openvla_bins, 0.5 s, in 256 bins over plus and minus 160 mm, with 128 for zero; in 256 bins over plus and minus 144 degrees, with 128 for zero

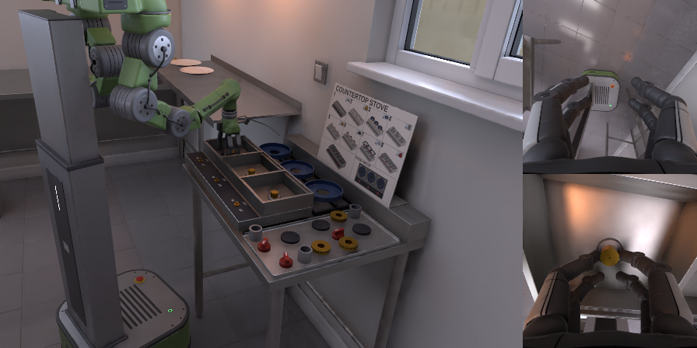R -131 -86 1698, -5 90 43, 57 38 -73, 23, tips 19 -19 147, 18 20 147, -18 17 147, -18 -17 147. L -783 -235 1811, -5 90 43, 69 -28 67, 60, tips 18 38 147, 18 -38 146, -18 -38 146, -18 38 146. Base. Camera 728, 5 -90 -43

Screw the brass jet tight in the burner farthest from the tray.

128 128 128 128 128 128 50 128 128 128 128 131 128 128 122 128 128 134 128 128 128 128 128 128 128 121 128 128 128 128 128 128 128 128 128 128 128 128 128 128 128
